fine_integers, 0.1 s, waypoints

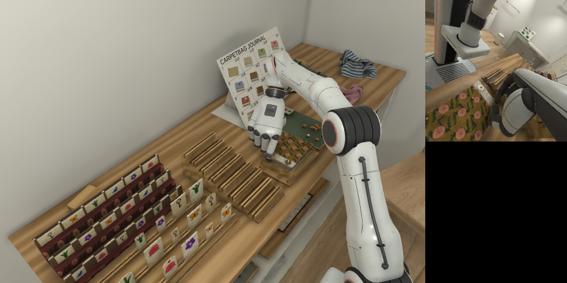R 514 -269 866, 0 0 -100, -35 94 0, 3, tips 25 50 154, 26 84 157, 9 64 89, -14 61 80, -32 60 72. Base. Camera 92 474 1634, 52 -56 -65, -75 -66 -3
51440,-26869,86620,5540,-30900,-33,298,2498,4965,15358,2570,8357,15695,923,6431,8911,-1409,6114,7968,-3164,5965,7247,0,0,0

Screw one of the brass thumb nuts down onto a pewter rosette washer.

51307,-26719,86820,9110,-30038,-43,699,2496,4606,15357,2571,8605,15644,923,6378,8965,-1426,6092,8000,-3117,5967,7250,-3,-11,-1
